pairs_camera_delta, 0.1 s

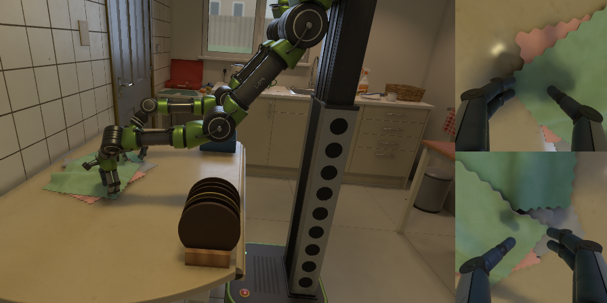R -424 24 1260, -12 94 31, 74 -13 66, 49, tips 0 -34 145, 12 33 146, -12 33 147. L -446 133 1049, -14 89 43, -68 -40 62, 50, tips 0 34 145, 12 -33 147, -12 -33 146. Base. Camera 1342, 6 -93 -36

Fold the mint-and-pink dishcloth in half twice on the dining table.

R: position x=-2 y=+2 z=-1 rotation rx=+0.0 ry=-0.1 rz=+0.3 grip=-1 thumb thumb_x=+0 thumb_y=+0 thumb_z=+0 index index_x=+0 index_y=+0 index_z=+0 middle middle_x=+0 middle_y=+0 middle_z=+0 | L: position x=+0 y=+7 z=+3 rotation rx=+0.0 ry=-0.1 rz=+0.1 grip=-1 thumb thumb_x=+0 thumb_y=+0 thumb_z=+0 index index_x=+0 index_y=+0 index_z=+0 middle middle_x=+0 middle_y=+0 middle_z=+0 | base forward=+0 left=+0 turn_left=+0.0
